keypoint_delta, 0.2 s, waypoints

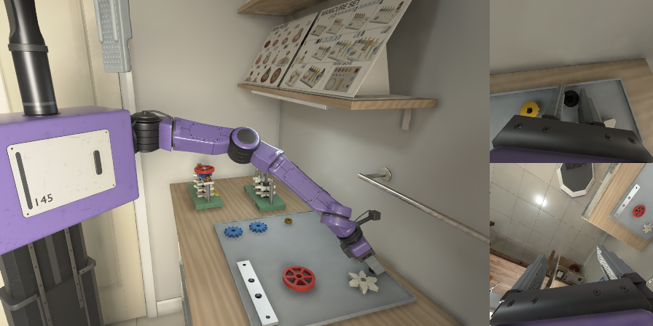R -148 -9 240, 0 100 0, 55 0 84, 94. L 391 542 719, 65 76 -1, -2 0 -100, 28. Base. Camera 572, 0 30 95, 100 -1 0

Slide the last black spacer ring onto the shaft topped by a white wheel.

R500500500 L478476495500501527499501471
